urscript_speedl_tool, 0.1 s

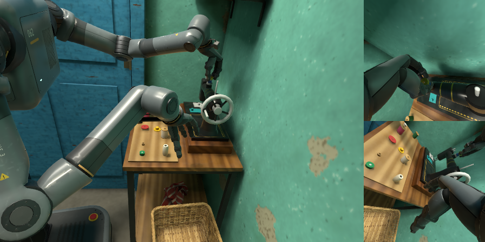R 47 414 565, 34 94 -8, 26 -1 97, 96, tips 17 -13 122, 29 106 123, 6 107 125, -18 107 121. L 156 277 878, 0 100 0, -71 0 -70, 19, tips 18 -28 123, 25 -63 124, 6 -65 124, -13 -40 65. Base. Camera 548, 5 50 86, 100 -10 0

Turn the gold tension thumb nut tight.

speedl(in_tool([0.000, 0.000, 0.000, 0.00, 0.00, 0.00]), a=5) # right
rq_move(0) # right
set_thumb([0.000, 0.000, 0.000]) # right
set_index([0.000, 0.000, 0.000]) # right
set_middle([0.000, 0.000, 0.000]) # right
set_ring([0.000, 0.000, 0.000]) # right
speedl(in_tool([0.004, 0.004, -0.002, 0.08, 0.01, 1.99]), a=5) # left
rq_move(252) # left
set_thumb([-0.005, 0.011, 0.003]) # left
set_index([0.000, 0.000, 0.000]) # left
set_middle([0.000, 0.000, 0.000]) # left
set_ring([0.000, 0.000, 0.000]) # left
set_base([0.000, 0.000, 0.00])
